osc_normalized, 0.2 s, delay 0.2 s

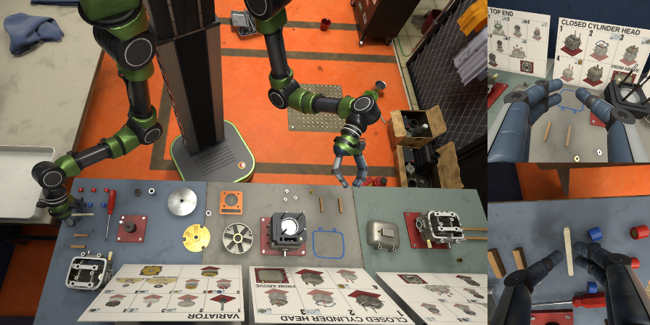R 248 -635 24, -1 0 -100, -89 45 1, 14, tips 0 -16 145, 12 15 147, -12 15 147. L 656 222 262, 85 -33 -41, -37 -93 -1, 18, tips 0 18 146, 12 -17 147, -12 -17 146. Base. Camera 740 -253 1080, -34 23 -91, 48 88 4

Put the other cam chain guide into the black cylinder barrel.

[0.003, 0.004, -0.031, 0.000, 0.000, 0.000, 0.78, 0.000, 0.000, 0.000, 0.000, 0.000, 0.000, 0.000, 0.000, 0.000, 0.000, 0.000, 0.000, 0.000, 0.000, 0.000, 0.72, 0.000, 0.000, 0.000, 0.000, 0.000, 0.000, 0.000, 0.000, 0.000, 0.000, 0.000, 0.000]
